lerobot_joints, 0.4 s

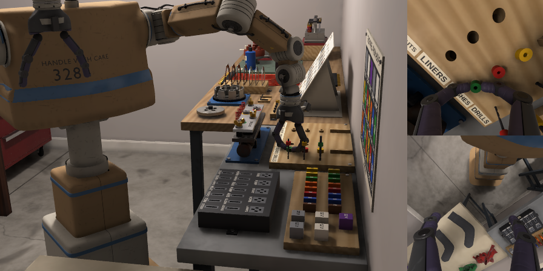R joints 157 19 -112 116 -62 56 99, 278 -153 1175, 0 0 -100, 0 100 0, 126, tips 0 -74 146, 0 74 147. L joints 105 7 126 94 52 11 -3, 346 506 859, 0 0 -100, 99 12 0, 15, tips 0 17 131, 0 -15 131. Torso joints 514. Base. Camera 1426 -536 1403, -79 53 -31, 57 82 -3
{"right_j1.pos": 156.5, "right_j2.pos": 18.8, "right_j3.pos": -112.1, "right_j4.pos": 115.8, "right_j5.pos": -61.5, "right_j6.pos": 55.6, "right_j7.pos": 99.1, "right_grip.pos": 100, "right_thumb_x.pos": 0.0, "right_thumb_y.pos": -74.4, "right_thumb_z.pos": 146.1, "right_index_x.pos": 0.0, "right_index_y.pos": 73.7, "right_index_z.pos": 146.7, "left_j1.pos": 105.0, "left_j2.pos": 7.3, "left_j3.pos": 126.0, "left_j4.pos": 93.7, "left_j5.pos": 51.5, "left_j6.pos": 11.2, "left_j7.pos": -3.4, "left_grip.pos": 12, "left_thumb_x.pos": 0.0, "left_thumb_y.pos": 17.2, "left_thumb_z.pos": 130.7, "left_index_x.pos": 0.0, "left_index_y.pos": -14.6, "left_index_z.pos": 131.3, "t1.pos": 514.3, "forward.pos": 0.0, "left.pos": 0.0, "turn_left.pos": 0.0}

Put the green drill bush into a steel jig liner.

{"right_j1.pos": 156.5, "right_j2.pos": 18.8, "right_j3.pos": -112.1, "right_j4.pos": 115.8, "right_j5.pos": -61.5, "right_j6.pos": 55.6, "right_j7.pos": 99.1, "right_grip.pos": 100, "right_thumb_x.pos": 0.0, "right_thumb_y.pos": -74.4, "right_thumb_z.pos": 146.1, "right_index_x.pos": 0.0, "right_index_y.pos": 73.6, "right_index_z.pos": 146.8, "left_j1.pos": 106.9, "left_j2.pos": 6.7, "left_j3.pos": 124.6, "left_j4.pos": 94.9, "left_j5.pos": 52.4, "left_j6.pos": 12.5, "left_j7.pos": -3.9, "left_grip.pos": 0, "left_thumb_x.pos": 0.0, "left_thumb_y.pos": 10.8, "left_thumb_z.pos": 126.0, "left_index_x.pos": 0.0, "left_index_y.pos": -3.2, "left_index_z.pos": 124.5, "t1.pos": 514.3, "forward.pos": 0.0, "left.pos": 0.0, "turn_left.pos": 0.0}
